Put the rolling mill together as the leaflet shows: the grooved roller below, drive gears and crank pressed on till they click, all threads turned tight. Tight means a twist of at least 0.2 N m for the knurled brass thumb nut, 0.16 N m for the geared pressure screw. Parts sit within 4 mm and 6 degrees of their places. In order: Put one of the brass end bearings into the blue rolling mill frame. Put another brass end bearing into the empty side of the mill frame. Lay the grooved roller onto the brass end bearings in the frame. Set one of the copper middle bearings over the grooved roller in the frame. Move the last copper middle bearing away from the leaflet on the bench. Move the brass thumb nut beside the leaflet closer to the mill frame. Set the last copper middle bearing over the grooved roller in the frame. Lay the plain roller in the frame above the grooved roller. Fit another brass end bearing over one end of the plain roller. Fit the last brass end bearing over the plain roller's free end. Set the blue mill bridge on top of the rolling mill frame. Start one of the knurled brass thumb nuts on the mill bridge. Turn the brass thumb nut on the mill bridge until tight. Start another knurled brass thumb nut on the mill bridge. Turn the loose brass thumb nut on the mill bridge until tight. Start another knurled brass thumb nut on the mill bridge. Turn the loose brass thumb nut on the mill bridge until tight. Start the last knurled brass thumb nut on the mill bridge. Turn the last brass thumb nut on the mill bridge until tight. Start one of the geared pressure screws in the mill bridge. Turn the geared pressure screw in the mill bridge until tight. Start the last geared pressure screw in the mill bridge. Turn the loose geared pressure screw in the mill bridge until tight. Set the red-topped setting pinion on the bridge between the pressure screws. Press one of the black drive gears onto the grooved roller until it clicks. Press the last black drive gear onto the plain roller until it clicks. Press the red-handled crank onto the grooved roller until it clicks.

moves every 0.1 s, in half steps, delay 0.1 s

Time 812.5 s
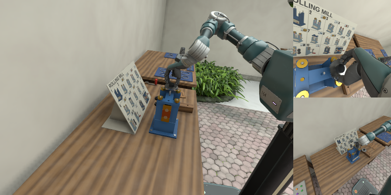C528 R544580447500600498424501564037t514521624i524572625m506573625r490540566l478539559e604509500

R503502500500390500500
R503502500500394500500
R501502502500400500500e582546540
R500502500498408501500
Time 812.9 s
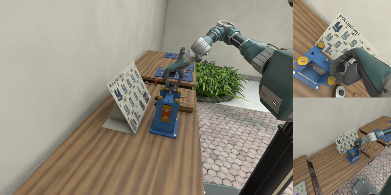C528 R545580447500600499400500504037t514521624i524572625m506573625r490540566l478539559e619517510

R500502500497416500500
R500500500498446501500
R499498498498478501500
hold
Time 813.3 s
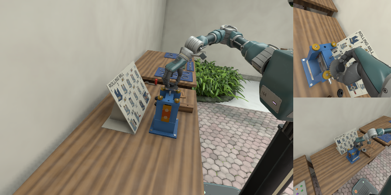C528 R544580448499600499410498457037t514521624i524572625m506573625r490540566l478539559e627522513

hold
Rt501502500i500497500m500498500
Rt501508500i500492500m500492500
R502500499500504500500t500506500i500494500m500494500
R503500497500510500500t501511498i499495499m500495499r500500499l501500499e501510502
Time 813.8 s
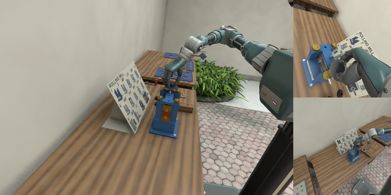C528 R544580448499600498410499457028t515525624i524568626m506568625r490540566l478539559e627522513

R503498497500526500500t502524492i498489496m500490495r500500497l501500498
R502498496500544500500t504537484i497482493m499483492l501500497
R502498496502568499500t505537483i497481493m499482492r500500497e471504494
R500496494503586500500t505537483i497480493m499481492r500500497l500500498
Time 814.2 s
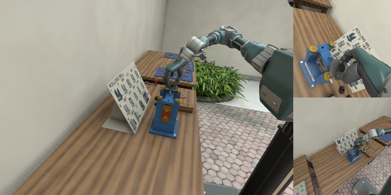C528 R544580448500600498404499473022t515529624i524566625m506566624r490540563l479539557e626523513

R499496496501602502500l500500498e424488474
R499496496500610503500r500500497l500500498
R499494496498612501500l501501498
R499494496500614500500r500501497l501501498e397458433
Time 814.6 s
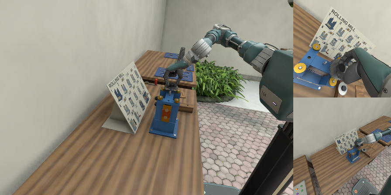C528 R544581447499600498408500538021t514529624i523565625m506566625r490540560l479540555e612521508

R499494496502614499500e403458425
R500494494502614499500t507538482r500501498l500500498e417452421
R500494494502614499500e434446422
R499492496500614500500e450448427
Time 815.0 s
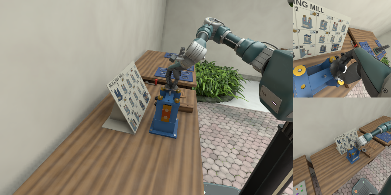C528 R544581447499600498462502593021t513529624i523565625m506566625r490541558l479541553e593513494

R499492496500614500500r499501499l500501499e458474443
R500492497499614498500e471482454
R500494497499614498500t506536483e478490466
R500492497498614501500
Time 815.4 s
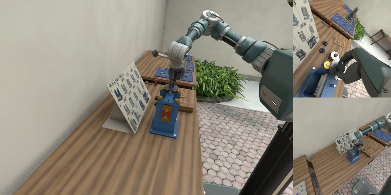C528 R543581448499600499540501592021t514530624i523566625m506566625r490542556l478541551e584506482

R500492497498614501500
R500494497497614500500t506535484r500501499e502518514
R502494496497614500500
R502494496498614501500
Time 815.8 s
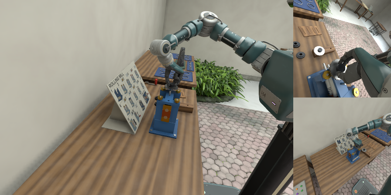C528 R543581448500600499596500526021t515530624i523566625m506566625r490542556l478541551e583509482

R500494497498616501500
R500496497498614501500
R503496497498614501500e558520563
R503496497498614501500t503534484i498480493m500483492e572534573
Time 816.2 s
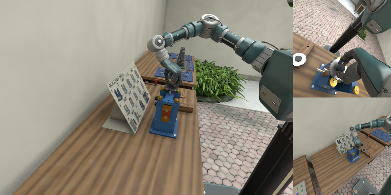C528 R543581448500600499591500458021t516530624i523566625m506566625r490543556l478541551e588511489

R503496497498614501500
R503498497500614500500
R503498497500614500500e593522557
R503498497500614500500t504534485i496482493
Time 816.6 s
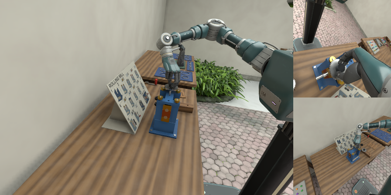C528 R544581448500600499523499403021t515529624i525565625m507566625r490543556l478541551e608517506

R503498497500608500500i497483494
R503500497500602500500
R502498496500582500500
R502498496498548501500
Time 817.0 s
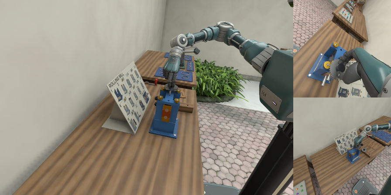C528 R544581448500600499459499409021t515529624i525565625m506566625r490543556l478541551e621518511

hold
hold
Rt506533486i496484494m499484493
Rt503521493i497490497m499490496
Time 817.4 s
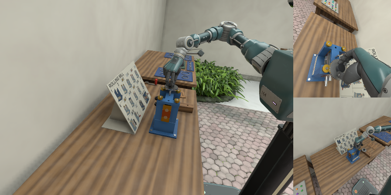C528 R544581448499600498441498419021t514529624i525564625m507566625r490543556l478541551e624517512

R500498497502498499500t500504499i500498499m500498499
R500498497502490499500t500499500i501500500m500501500e493512501
R502498499500476500500t500499500i501501500m500502500
R502498499500456500500t500499499i500502500m500502500e480530501
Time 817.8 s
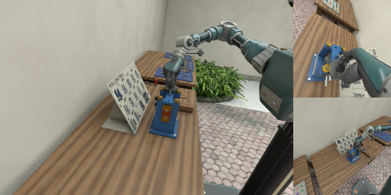C528 R544580448499600499443499418024t515527624i525565625m506566625r490543556l478541551e624518512

R502498499500428500500t499499500i500503500m500503500
R500498497500406500500t500494500i499506500m500506500r500499502l500499501
R499496496498396501500r500499504l500499503
R500496494498396501500t500496500i499503500m500502500r500497505l501497504
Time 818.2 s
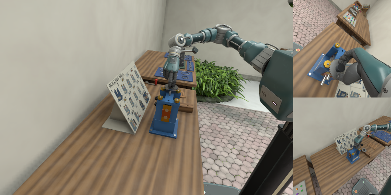C528 R544580448500600499485499401030t514524624i525569625m506570625r490542556l478541551e615521510

R502496496500396500500t500499500r500499506l501499506
R502496499500396500500i499500500l500500504
R500498497500394500500r500500504l500500503e422486444
R500498497501396502500l500500502
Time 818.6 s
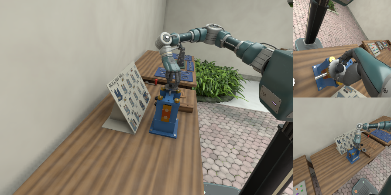C528 R543580448499600498555499416036t515521624i524572625m506572625r490541563l479539557e599522501

R502498496503396500500r500500502
R502500496503396500500l501500501e445492447
R500498497501396502500r500500501e458474449
R500498497501396502500e469462453
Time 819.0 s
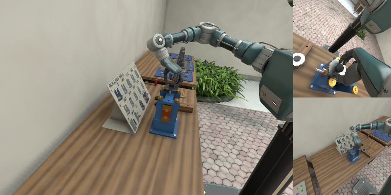C528 R543580448500600498597500475036t515521624i524572625m506572625r490540565l478539559e586519490

R502498496501396502500e479456457
R502500496501396502500e488452462
R503500497501396502500
R503500497502412499500e502476490
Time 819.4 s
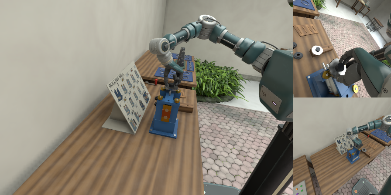C528 R543580447499600498584502555036t515521624i524572625m506572625r490540566l479539559e582509481

R503500497502450499500
hold
hold
hold
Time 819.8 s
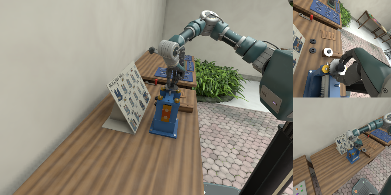C528 R543580447500600499563501578036t515521624i524572625m506572625r490540566l479539559e582507481

hold
hold
R502498496
hold
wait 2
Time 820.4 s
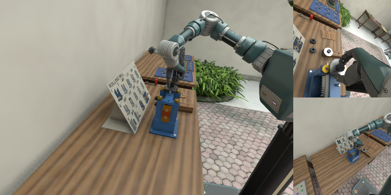C528 R543580447500600499563501578036t515521624i524572625m506572625r490540566l479539559e582507480

R504500499t500504500i500496500m500496500
R506502500t500509500i500490500m500490500
R504502502500504500500t500503500i500497500m500498500
R502500499500510500500t501508499i499497499m500498499r500500499l500500499
R500500497500526500500t503520493i498492497m500493496r500500497l500500498
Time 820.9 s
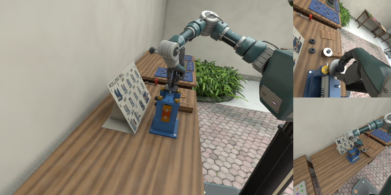C528 R544581448500600499565501576026t515526624i524568626m506568625r490540566l479539559e582507481

R502498496500542500500t504534485i498484494m499485493l500500497
R503498497500562500500t505533485i498482494m499483493r500500497
R503498500500578500500t505534484i498479493m499481492r500500497l501501497
R503498500500586500500e506512513
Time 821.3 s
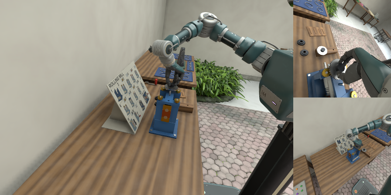C528 R543581448500600499590501544021t515531623i524567625m506566624r490540562l479539556e582510482

R504498499498586501500i497479493r500500497l501501498
R504498499500586500500t505535484r500501497l500500498
R503498500500582500500
R503498497500566500500m500483493r500501497l500500498
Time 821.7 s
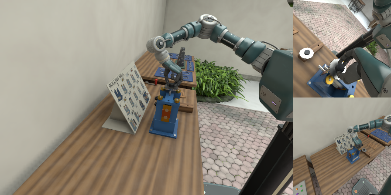C528 R543581448500600499600500491021t514530623i525566625m506566624r490541559l479540553e584511485

R503498497500548500500e517504520
R503498497500536500500
R503498497500534500500r499501499l500501499
R503498497500534500500
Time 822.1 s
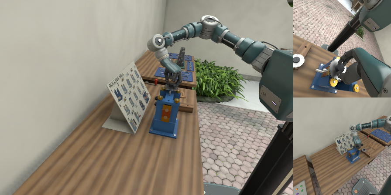C528 R543581448500600499591500458021t513530623i525566625m507566624r490541557l479540552e588512490

R503498497500534500500
R503498497501534502500
R503498497500534500500t508536483r500501499l500501500
R502498496500534500500
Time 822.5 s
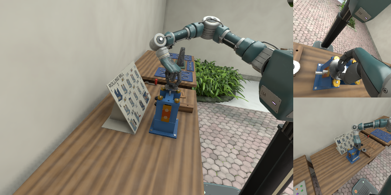C528 R543581448500600499578500438020t512530623i525565625m507566624r490542556l478541551e592513493

R502498496500534500500e523516523
R503498495501534502500t511536483m498481492
R503498495500534500500
R502498496500534500500
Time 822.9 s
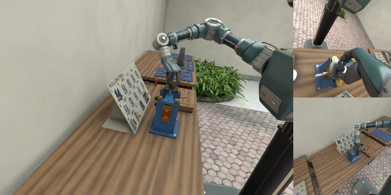C528 R544580448500600499559499419020t510530623i525564625m506566625r490543556l478542551e597515498

R502498496498536501500
R503500495500536503500t513535483i496482493m499482492
R503500495500534500500
R500498494500522500500t515534484m500483492
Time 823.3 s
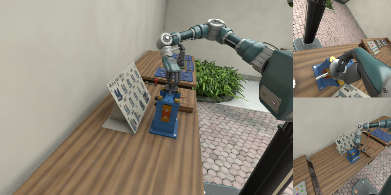C528 R544580448499600498541499409019t509530623i525564625m505566624r490543556l478542551e601515501

R500498494500510500500
Rt516534484m500484493
hold
R502498496500504500500
R503500495500518500500t517535484e517514514
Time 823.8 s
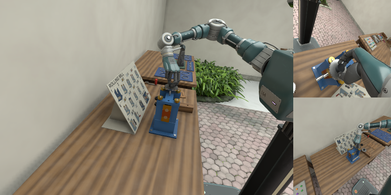C528 R544580448500600498535499406019t510530623i526564625m505565624r490543556l478542551e603515502

R503500495501532502500
R503500495501528502500
R505500496
Rt519534484i495482493m501488494
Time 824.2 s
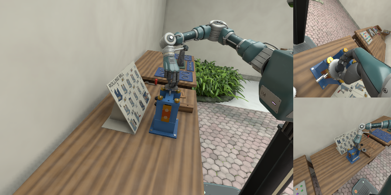C528 R543580448499600499520499402019t510530623i526564625m505563624r490543556l478542551e607517505

Rt519533485m501488495
Rt514526490i496486495m500491496
R506500498500500500500t505509498i499495499m499497499
R509500498500498500500t498500500i501499500m499501500
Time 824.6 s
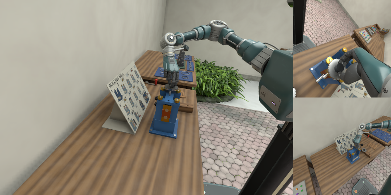C528 R543580448499600499519499402019t511529623i524566625m506563624r490543556l478542551e607517505

R509500498500496500500t499499500i501500500m500502501
R507500499500492500500t500499499i501501499m500503500
R503498500500482500500t501499500i501502500m500503500
R502498499500468500500t503495500i501506500m500506500r500499501l500499501
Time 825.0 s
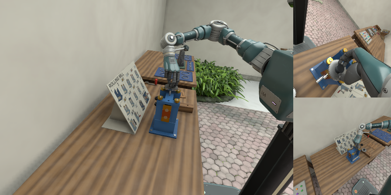C528 R544580448499600498522498402024t508526623i525566625m505565624r490543556l478542551e607517505

R500500497500450500500t505493501i499506501m501509501r500499502l500500503
R500502497500440500500t505495501r500498506l500499504
R500502497500456500500m501503501r500499504l501498506
Rt502500500i499501500m500499500
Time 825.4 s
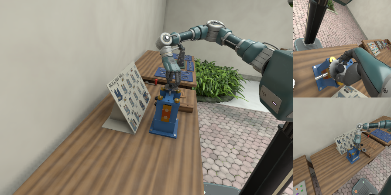C528 R544580448500600498551498414037t513520624i525572625m506574625r490541558l478541554e600517501

Rt501501500m500498500r500500502l501499502
Rr500500502l500500502
hold
Rr500500502
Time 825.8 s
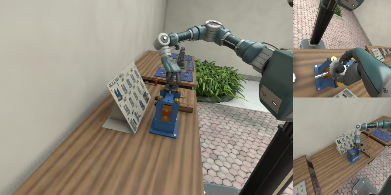C528 R544581448500600498557498418037t515521624i524573625m506573625r490541562l478540558e598518500

R500500497r500500502l501500501
R500500497r500500502
Rr500500502
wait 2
Rt500505500i500495500m500495500
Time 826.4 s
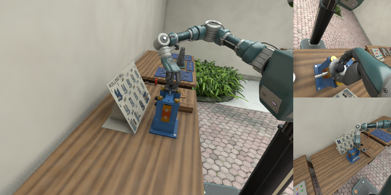C528 R543581448500600498557499418037t515521624i524573625m506573625r490541566l479540560e598518500

Rt500511500i500489500m500489500
Rt501505499i500498499m500498499
Rt502518495i499492498m500492497r500500498l500500498
Rt504531488i498486495m500487494r500500497
Rt505538483i497480494m499482493l501500497
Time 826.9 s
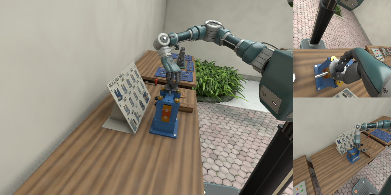C528 R543581448500600498557499418024t515527624i524568625m506567624r490541565l479540559e598518500

R503498497501502502500r500500497
R503498497501506502500t505537482i497480493m499482492r500500497l501501498
R502498496500518500500l500500498
R502498496500534500500i497480493r500500497l500500498
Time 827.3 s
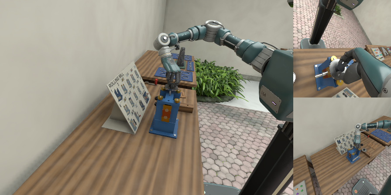C528 R543581448499600498556499417020t514530623i524566625m505564624r490540562l479540556e598517500

R503498497500548500500l500500498
R505498496500552500500
R502498496500554500500r500501498l500501498
R500498497501554502500t513536483m501483492r500501498l500501498
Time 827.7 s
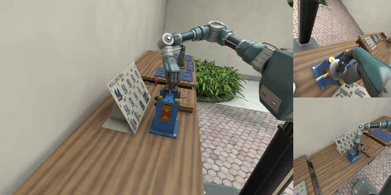C528 R544581448500600498530498405019t508530623i524565625m504564624r490540559l479540554e605518504

R500498497501544502500t515535485i497483494m501484493
Rt516533486r500501499l500501498
R503498497500508500500t517532486i497483494m500485493
Rt517531487i497484494m500487494r500501499
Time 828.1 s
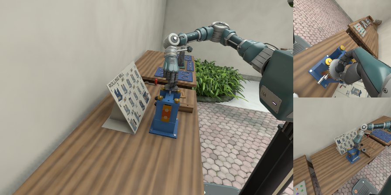C528 R543581448499600498503498400018t507531623i524565625m506563624r490541557l478541552e611519507

Rr499501499
Rt509516496i498492498m500494498r500501500
R506496498t499500500i500499500m499500500r500500501
Rt499499500i500501500m499501500
R504496499t500499500i500502500m500502500r500499500
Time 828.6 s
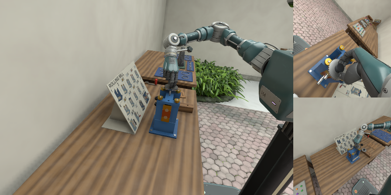C528 R543581448499600498502498400020t507529623i525565625m506564624r490543556l478542551e611519507

R504494499t501499500i500502500m500502500
Rt501498500i500503500m500502500
R502492499t504490500i500508500m500509500r500498502l500499501
R500486497t506487500i499510500m500514500r500499506l501498505
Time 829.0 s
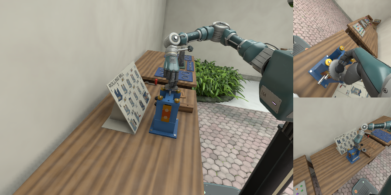C528 R544580448499600498501498400025t507527623i525568625m506567625r490542557l478542551e612518508

R500476497t506491501i499507500m500511500r500499506l500498504
R503466497t504496501m500504500l501498504e503484497
R521466500r500500502l500499505
R549478502t502501500r500500502
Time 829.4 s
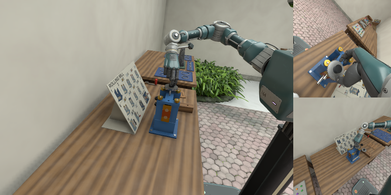C528 R544576448499600498502498400047t513516624i524577625m506579625r490540562l478539555e612517507

R577502512r500500502
R592528523500498500500r500500502e581552535
R590552539502494499500r500500502e580562531
R574570552502490499500
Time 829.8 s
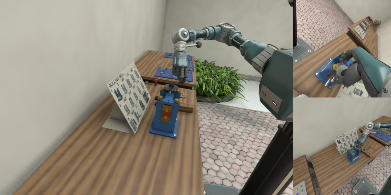C528 R557575451499600498502498400046t515517624i524577625m506578625r490540565l478539559e625521513

R551580562502488499500l501500500
R528584569499486498500
R506582574500486497500
R488582577502486499500
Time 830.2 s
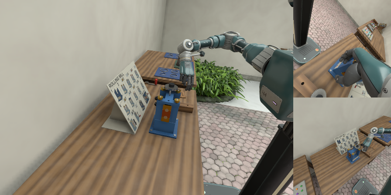C528 R568591463499600498510498400045t515517624i524577625m506578625r490540566l479539559e636531516

R474576573503488500500
R467568566501488502500e452514494
R468558552501490502500e454518493
R475548535501492502500e459518493
